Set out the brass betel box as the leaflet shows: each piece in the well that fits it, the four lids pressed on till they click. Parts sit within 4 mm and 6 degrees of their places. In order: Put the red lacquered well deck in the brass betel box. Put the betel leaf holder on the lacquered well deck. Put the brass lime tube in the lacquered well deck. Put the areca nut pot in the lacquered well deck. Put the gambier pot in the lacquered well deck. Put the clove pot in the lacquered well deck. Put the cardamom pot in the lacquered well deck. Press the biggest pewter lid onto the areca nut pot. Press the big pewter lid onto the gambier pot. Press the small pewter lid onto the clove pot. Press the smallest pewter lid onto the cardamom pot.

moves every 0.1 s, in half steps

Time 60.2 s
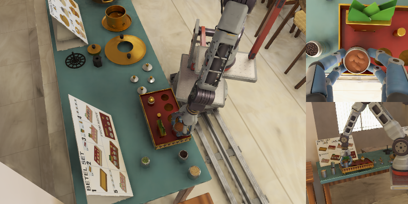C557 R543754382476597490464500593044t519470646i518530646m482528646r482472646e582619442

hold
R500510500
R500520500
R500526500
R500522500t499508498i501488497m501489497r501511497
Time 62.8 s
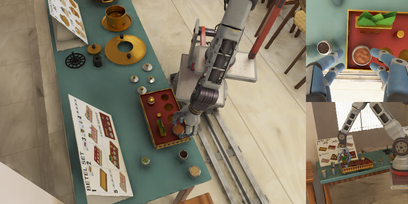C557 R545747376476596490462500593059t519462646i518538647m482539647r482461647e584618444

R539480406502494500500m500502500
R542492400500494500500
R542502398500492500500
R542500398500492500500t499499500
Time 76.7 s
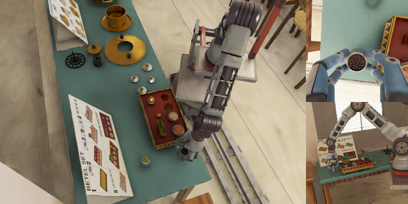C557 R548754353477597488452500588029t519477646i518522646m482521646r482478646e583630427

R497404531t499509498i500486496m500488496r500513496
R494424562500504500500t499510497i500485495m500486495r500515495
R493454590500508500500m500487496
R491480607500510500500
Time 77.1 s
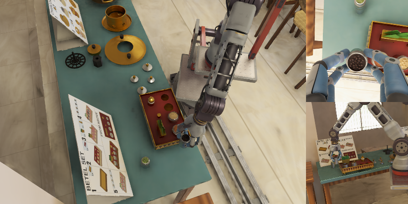C557 R547739364477596488455501590028t519478646i518522646m482521646r482479646e586619441

R492492611502508500500
R490500613502508500500
R490500613500508500500
R490500613500508500500
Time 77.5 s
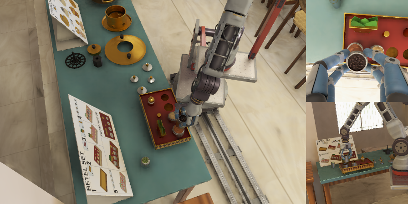C557 R545738384476597489460501592028t519478646i518522646m482521646r482479646e587611456

R490500613502508500500
R492500613502510500500
R491502607502510500500
R493516590
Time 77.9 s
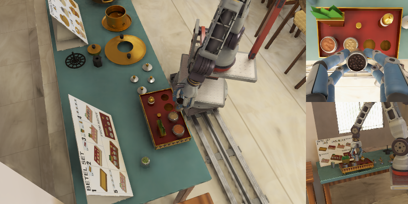C557 R542738410476597491467501594028t519478646i518522646m482521646r482479646e590607470

R493534568502504500500
R498538537
R500530514500502500500
R500516502
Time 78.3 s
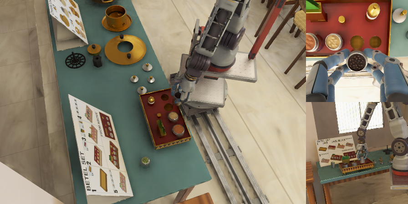C557 R542745419476597491468501595028t519478646i518522646m482521646r482479646e588607470

hold
hold
hold
hold
R489500496
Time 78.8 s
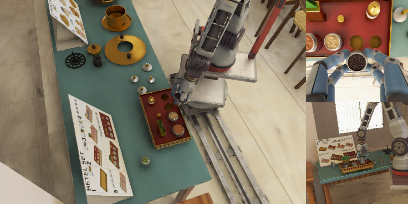C557 R541745419476597491469501595028t519478646i518522646m482521646r482479646e587607470

R474502492502500498500
R457508487
R451514484501500496500
R464524488
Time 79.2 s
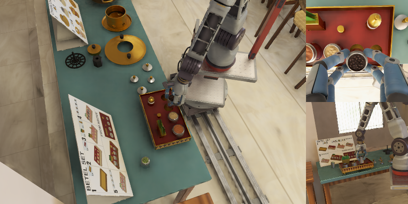C557 R533748416478597492469500595028t519478646i518522646m482521646r482479646e582609466

R483532493
R496532499
R498524500
R500512500
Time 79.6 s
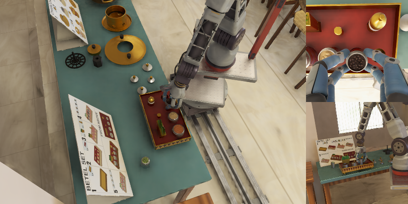C557 R532753416478597492469500595028t519478646i518522646m482521646r482479646e577612461

hold
hold
hold
R500510500
R500522500
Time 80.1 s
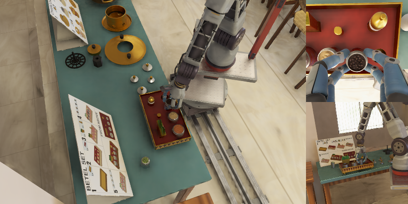C557 R532754416478597492469500595028t519478646i518522646m482521646r482479646e576613460

R500526500
R500522500t500507498i501489497m501490497r501511497
R500514500t500502499i500496499m500497499r500504499
Rt500499500i500501500m500501500r500499500
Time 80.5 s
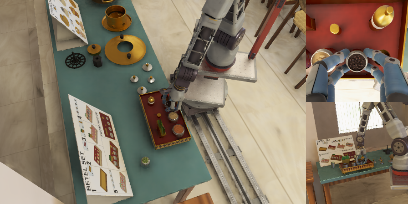C557 R532758416478597492469500595029t519477646i518522646m482521646r482479646e574615457

hold
Rt500499500m500501500r500499500
Ri500501500m500502500r500499500
Rt500497500i500503500m500504501r500496501
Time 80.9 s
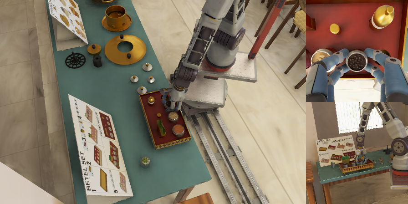C557 R532759416478597492469500595032t519475646i518524647m482522645r482478646e574615456

Rt500497500i500503500m500505501r500495501
Rt500497500i500503500m500505501
Rt500499500i500501500m500506501r500494501
Rt500501500m500506501
Rr500494501
Rm500505501
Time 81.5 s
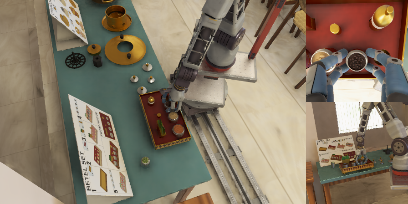C557 R532759416478597492469500595038t519473646i518527647m482525645r482475646e574615456

Rm500505501
Rr500494501
R500500500
R500490500m500506502
R500476500
R498448500i500501500m500501500r500500501
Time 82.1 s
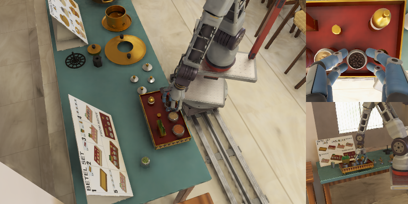C557 R532755416478597492469500595038t519473646i518527647m482530647r482470647e575614458

R498422498t500497500i500502500r500501500
R496402487500498500500t500494500i500506500m500502499r500498500
R491402469500496500500i500505500m500503500
R480424438500492500500
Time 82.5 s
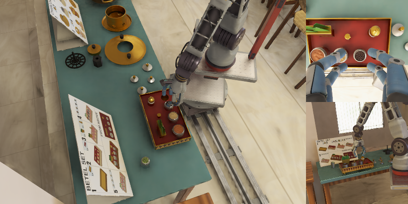C557 R530736412478597492467501594048t519468646i518532647m482532646r482468647e584608469

R467454412500488500500
R462482395500484500500r500499500
R462494391500484502500
R462500389500484502500
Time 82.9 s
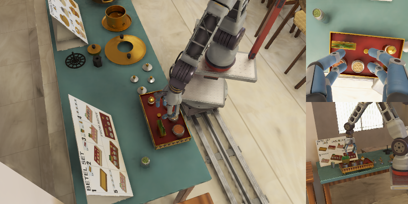C557 R524732393479597490458500591049t519468646i518533647m482532647r482467647e580612460

R462500389498484502500
R460500389498484502500
R460502389498484502500
R460504391498484500500
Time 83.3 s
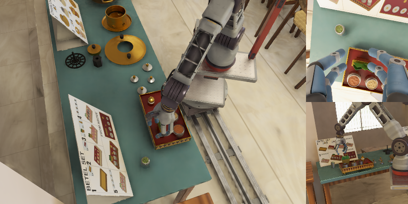C557 R515733367479597487447500585049t519467646i518533647m482532647r482467647e572621445

R462510393498484500500
R465532400498486502500
R470558414498488502500
R478576441498492502500
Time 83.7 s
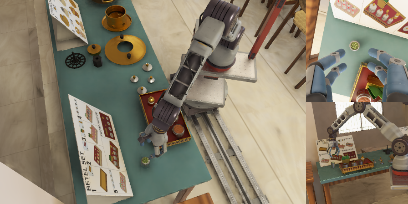C557 R509741348480597485439500579049t519467646i518533647m482532647r482467647e565634430

R489580467
R496562488498498500500
R498542498
R498518500
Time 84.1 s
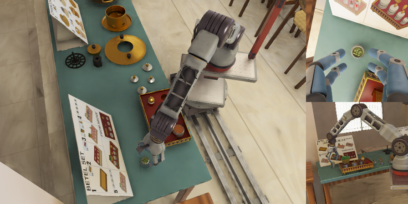C557 R508752345480597484438500579049t519467646i518533647m482532647r482467647e562642424

R500508500
hold
hold
R496508499t499503500i500496500m500497500r500504500
R489520496t499504500i500495500m500495500r500505500
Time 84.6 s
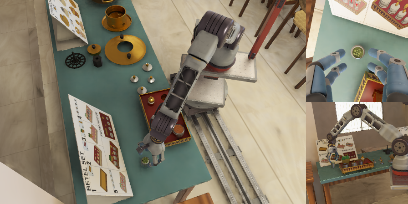C557 R508753345480597484438500579048t519468646i518532647m482532647r482468647e561642424

R487536494t500504500i500495500r500505500
R487546494t500501500i500499500m500499500r500502500
R491542497498500502500t500504499i500493498m500494498r500507498
R496532499t500501500i500498500m500499500r500502500
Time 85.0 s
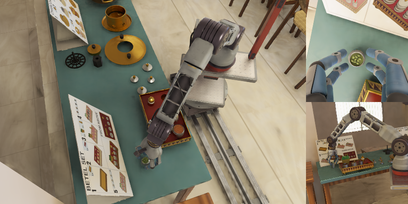C557 R505761344480597484438500579040t518472646i518527647m482528646r482473647e559648421

R502516500t500501500i500497500m500498500r500503500
Rt500505500i500493499m500493499r500507499
Rt500500501i500499500m500500501r500501500
Rt500500501m500500501r500501500
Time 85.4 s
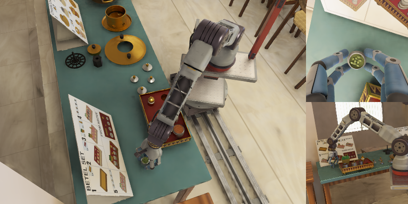C557 R505763344479596484438500579030t518476646i518522646m482523646r482479646e559648420

Rt500501501i500498501m500499501r500501501
Rt500506500i500495501m500494500r500504501
Rt500510499m500490499
Rt500506500i500495500m500495500r500505500
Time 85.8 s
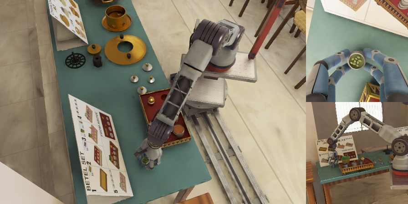C557 R505763344479596484438500579027t518478647i518521647m482521647r482479647e559648420

Rt500500499i500499499m500495500r500506499
Rt500504498i500492497m500495498r500506498
Rt500508497i500486495m500490496r500511496
Rt500509497
